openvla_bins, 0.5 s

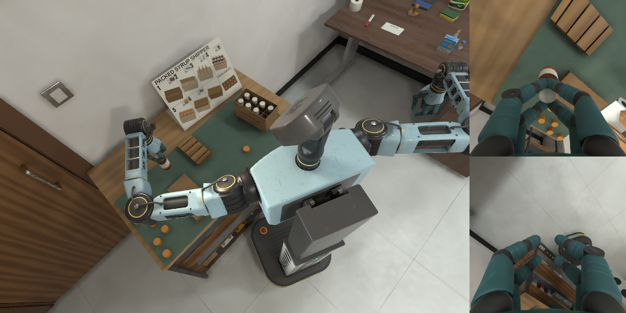R 791 -198 1111, 12 46 88, 5 88 -47, 20, tips 19 -18 131, 19 18 131, -19 18 131, -19 -18 131. L -332 -2 1132, 10 46 88, 99 5 -14, 0, tips 19 4 131, 19 -7 131, -19 -6 131, -19 6 131. Base. Camera 1148, -12 -46 -88

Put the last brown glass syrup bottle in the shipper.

128 128 128 128 128 128 46 128 128 128 128 128 128 128 128 128 128 128 128 211 78 126 131 140 151 1 128 128 128 128 128 128 128 128 128 128 128 128 128 128 128
